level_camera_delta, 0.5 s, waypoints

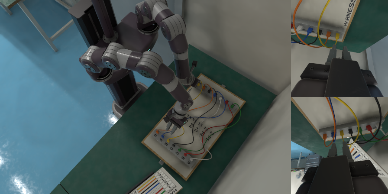R 17 1160 341, -33 86 -39, 75 -1 -66, 22. L 170 1161 638, 35 86 38, -76 2 65, 22. Base. Camera 1305, -9 90 42, 99 10 0

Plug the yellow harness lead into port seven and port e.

R349413498502470525499 L521414617525529506500 B500500500
